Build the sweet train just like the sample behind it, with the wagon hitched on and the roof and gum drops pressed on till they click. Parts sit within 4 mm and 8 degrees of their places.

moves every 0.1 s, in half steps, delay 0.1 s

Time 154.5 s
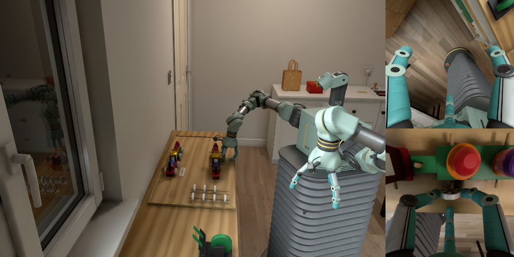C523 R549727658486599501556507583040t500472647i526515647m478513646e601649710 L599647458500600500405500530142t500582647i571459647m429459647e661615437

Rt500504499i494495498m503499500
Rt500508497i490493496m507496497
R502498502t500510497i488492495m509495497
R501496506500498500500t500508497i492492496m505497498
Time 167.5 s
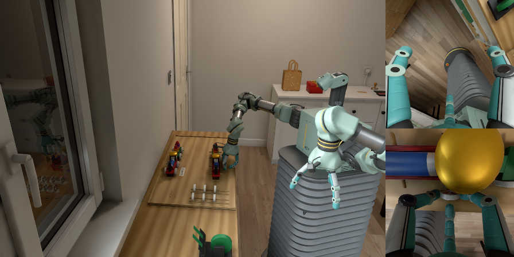C523 R548727634486599501555507583030t500473646i522515646m487507642e581648697 L599647458500600500405500530142t500582647i571459647m429459647e661615437

Rt500505499i497490498m495503503
Rt500504499i498492499m494503503
Rt500504499i498494498m494503502
R498496500t500503499i498496499m495503502
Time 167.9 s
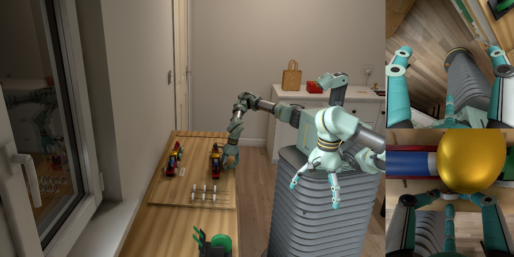C523 R548727634486599501555507583033t500472647i524514647m485509644e581648696 L600647458500600500405500530142t500582647i571459647m429459647e661615437

R492496499
R488496501t500502499i498496499
R488498501i497497499m498501500
R492498501
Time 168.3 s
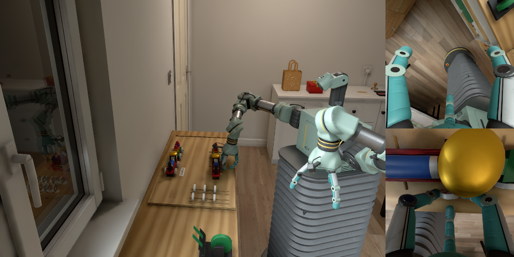C523 R546727634486599501555507583038t500471647i524515647m480512646e580648696 L600647458500600500405500530142t500582647i571459647m429459647e661615437

R494496501t500505499i495495498m502499499
Ri494493497m504498499
R498498502m503498499
R498500502t500504499i496494498m501499500
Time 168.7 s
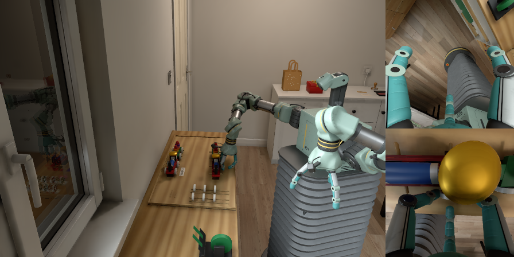C523 R545726634486599501555507583036t500472647i524515647m481511645e580647696 L599647458500600500405500530142t500582647i571459647m429459647e661615437

R498500502m499500500
R498500500
R498498498
Rt500503499i497495499
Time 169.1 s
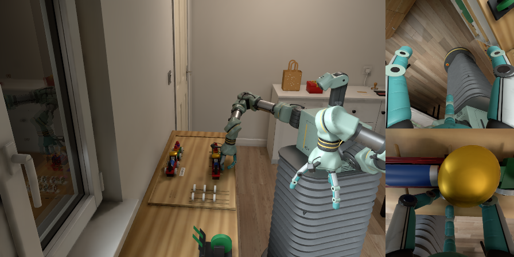C523 R544727634486599501555507583036t500472647i524515647m481511645e580648695 L600647458500600500405500530142t500582647i571459647m429459647e661615437

R498496500i498495499m499501501
Ri498496499m498501501
hold
R502498500t500502499
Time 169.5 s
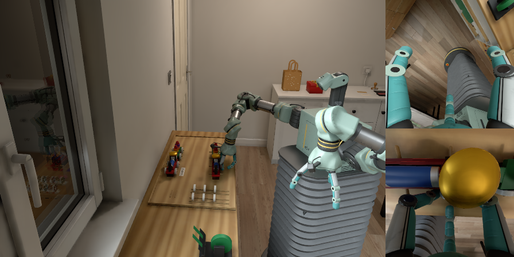C523 R544726634486599501555507583037t500472647i524515647m480511646e580647695 L600647458500600500405500530142t500582647i571459647m429459647e661615437

Rm499501500
hold
Rt500504499i496494498m502499499
Rt500502500i498497499m501499500
Rt500500501i500501500m500499500
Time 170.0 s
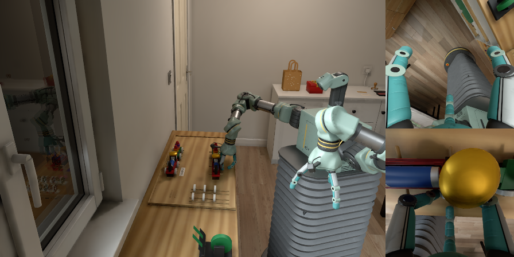C523 R544727634486599501555507583037t500472646i524515647m480512645e580647695 L600647458500600500405500530142t500582647i571459647m429459647e661615437

Rt500498500i502501500m498501500
Rt500497499i503501500m496502500
Rt500496499i503501500m496503500
Rt500498500
